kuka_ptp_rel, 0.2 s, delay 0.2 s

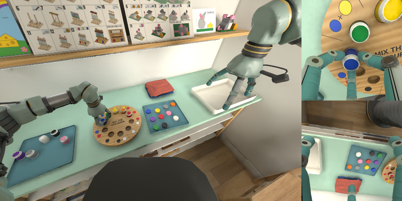R joints 110 56 -82 108 -126 141 91, 423 -306 1114, 0 0 -100, 0 100 0, 142, tips 0 -82 147, 71 41 147, -71 41 147. L joints 77 51 -88 98 -131 100 -41, 498 295 833, 0 0 -100, 53 -85 0, 28, tips 0 21 146, 20 -12 146, -19 -11 146. Torso joints 342. Base. Camera 108 -1 1380, 72 -1 -69, -1 -100 0

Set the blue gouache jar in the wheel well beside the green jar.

R: PTP_REL {A1 -0.01, A2 -0.03, A3 -0.02, A4 -0.06, A5 -0.01, A6 -0.01, A7 -0.02}
L: PTP_REL {A1 -0.14, A2 -0.06, A3 -0.02, A4 -0.16, A5 -0.01, A6 -0.17, A7 -0.01}
L: GRIP(14.6)
L: SET_thumb({thumb_x 0.0, thumb_y 8.7, thumb_z 3.4})
L: SET_index({index_x 10.2, index_y -6.0, index_z 4.8})
L: SET_middle({middle_x -10.2, middle_y -6.9, middle_z 5.1})
